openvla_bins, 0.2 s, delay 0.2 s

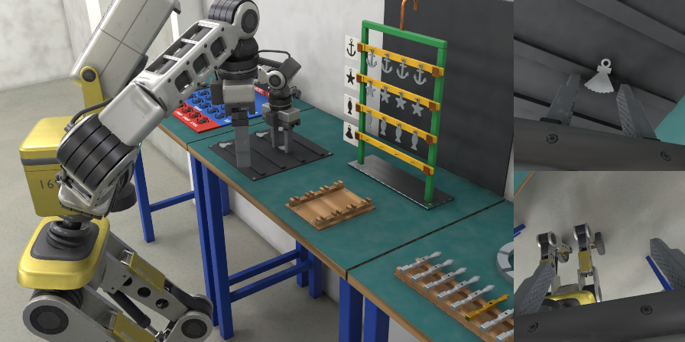R -23 -46 979, 5 88 46, 4 46 -89, 110. L 73 -75 1708, 5 88 46, 66 32 -68, 43. Base. Camera 1530, -5 -89 -46

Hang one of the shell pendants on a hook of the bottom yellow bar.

128 128 128 128 128 128 255 128 128 128 128 128 128 63 128 128 128
